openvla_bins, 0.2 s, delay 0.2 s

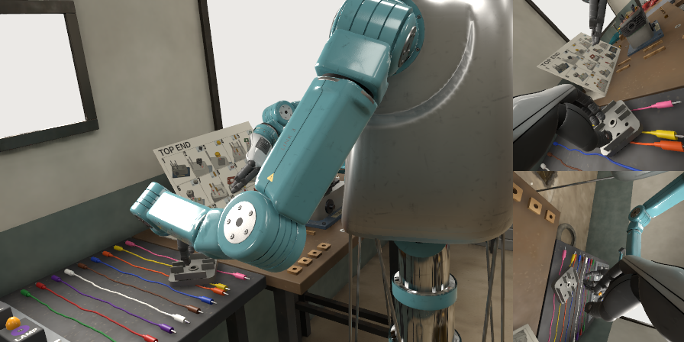R -51 38 1095, -63 75 20, 1 26 -97, 11, tips 15 28 125, 15 65 125, 6 44 75. L -153 184 983, 10 88 47, 4 47 -88, 22, tips 15 -28 124, 21 -65 125, 4 -65 125. Base. Camera 498, -10 -96 -26

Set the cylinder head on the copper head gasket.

105 158 124 128 128 128 30 128 128 128 128 128 128 128 128 128 128 128 128 128 128 128 59 128 128 128 128 128 128 128 128 128 128 128 128
